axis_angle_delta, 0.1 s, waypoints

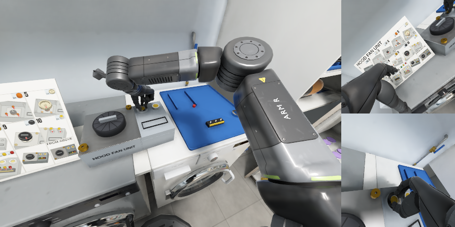R 563 -58 119, 2 1 -100, 80 -60 1, 17, tips 16 33 123, 24 65 125, 6 65 124, -10 40 66, -22 39 59. L 329 422 204, 0 0 -100, -100 9 0, 96, tips 15 12 123, 21 -106 124, 4 -106 125, -13 -107 122, -28 -104 102. Base. Head -20 35. Camera 139 -28 446, 69 -28 -67, -34 -94 5

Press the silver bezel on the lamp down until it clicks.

right position: -0.2 0.0 -0.3; rotation: -0.31 0.81 -0.50 0.7; gripper: 3.8; thumb: -0.2 -1.6 0.2; index: 0.1 0.8 0.1; middle: 0.1 0.6 0.2; ring: 0.0 0.1 0.0; little: 0.0 0.0 0.0
left position: 0.1 0.0 0.0; rotation: -0.40 -0.17 0.90 0.5
base: 0.0 0.0 0.0
head: 0.5 0.0
